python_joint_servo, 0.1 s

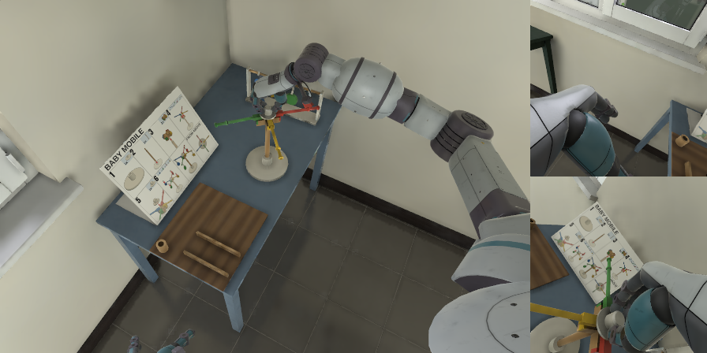R joints 70 55 -46 82 71 -60 -22, 827 -436 327, 13 -16 -98, 81 58 1, 17, tips 22 38 153, 34 78 155, 9 74 153. L joints 3 29 -1 135 13 -73 90, 547 263 223, 43 -54 -72, -63 -75 19, 119, tips 21 14 152, 30 -130 154, 6 -130 154. Torso joints 528. Base. Camera 248 224 1251, 36 -41 -84, -73 -68 2
right.servo_j([1.217, 0.960, -0.809, 1.437, 1.235, -1.052, -0.385])
right.gripper.move(0.017)
right.move_thumb(0.022, 0.038, 0.153)
right.move_index(0.034, 0.078, 0.155)
right.move_middle(0.009, 0.074, 0.153)
left.servo_j([0.051, 0.512, -0.012, 2.350, 0.234, -1.275, 1.571])
left.gripper.move(0.119)
left.move_thumb(0.021, 0.014, 0.152)
left.move_index(0.030, -0.130, 0.154)
left.move_middle(0.006, -0.130, 0.154)
torso.move(0.528)
base.move(0.000, 0.000, 0.000)

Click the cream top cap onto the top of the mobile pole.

right.servo_j([1.208, 0.955, -0.810, 1.426, 1.233, -1.039, -0.394])
right.gripper.move(0.003)
right.move_thumb(0.026, 0.057, 0.147)
right.move_index(0.031, 0.062, 0.150)
right.move_middle(0.009, 0.071, 0.152)
left.servo_j([0.057, 0.511, -0.014, 2.349, 0.233, -1.279, 1.571])
left.move_thumb(0.021, 0.013, 0.152)
